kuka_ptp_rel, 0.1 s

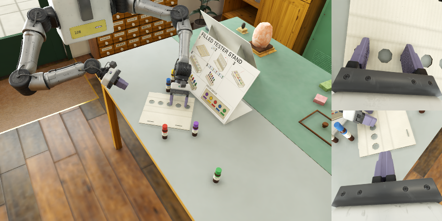R joints 66 32 -73 113 36 -50 -138, 563 2 134, 63 61 -49, 70 -72 0, 0. L joints 90 39 -116 75 -70 21 -17, 704 226 23, 53 -46 -71, -66 -75 0, 64. Torso joints 296. Base. Camera 1516 -334 986, -60 36 -72, 50 86 1

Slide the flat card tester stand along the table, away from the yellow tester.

R: PTP_REL {A1 -0.01, A2 0.06, A3 0.00, A4 0.07, A5 0.01, A6 -0.02, A7 0.00}
L: PTP_REL {A1 0.43, A2 -0.05, A3 -0.20, A4 1.17, A5 -0.40, A6 0.02, A7 0.37}
L: GRIP(55.0)
